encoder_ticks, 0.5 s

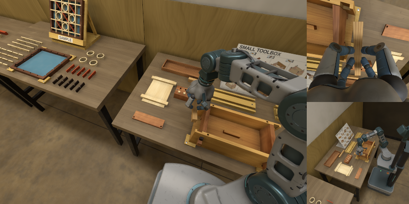R joints 51 -95 18 95 -1 66 -13, 450 143 985, 0 1 -100, 54 84 1, 29, tips 0 -24 155, 24 0 156, 0 24 156, -24 0 156. Torso joints 581. Base. Head 22 54. Camera 8 190 1543, 54 22 -81, 37 -93 0
2633,970,2258,3134,2040,2794,1898,29,0,-24,155,24,0,156,0,24,156,-24,0,156,581,0,0,2048,2298,2663

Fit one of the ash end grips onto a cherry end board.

2719,927,2172,3250,2040,2766,1987,14,0,-1,143,-10,0,135,0,-11,134,10,0,135,581,0,0,2048,2298,2663
